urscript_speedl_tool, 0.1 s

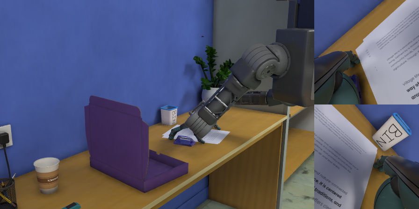R 270 629 1975, 7 99 14, -88 -1 47, 96, tips 14 -36 106, 21 130 107, 4 131 108, -13 131 104. L 149 629 1746, -7 99 -12, 92 2 -40, 96, tips 16 37 106, 21 -129 107, 4 -130 109, -12 -131 104. Base. Camera 1374, 0 24 97, 100 1 0

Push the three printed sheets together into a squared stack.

speedl(in_tool([0.005, -0.002, -0.001, 0.00, 0.00, 0.00]), a=5) # right
rq_move(1) # right
set_thumb([0.000, 0.000, 0.000]) # right
set_index([0.000, 0.000, 0.000]) # right
set_middle([0.000, 0.000, 0.000]) # right
set_ring([0.000, 0.000, 0.000]) # right
speedl(in_tool([0.000, 0.000, 0.000, 0.00, 0.00, 0.00]), a=5) # left
rq_move(0) # left
set_thumb([0.000, 0.000, 0.000]) # left
set_index([0.000, 0.000, 0.000]) # left
set_middle([0.000, 0.000, 0.000]) # left
set_ring([0.000, 0.000, 0.000]) # left
set_base([0.000, 0.000, 0.00])
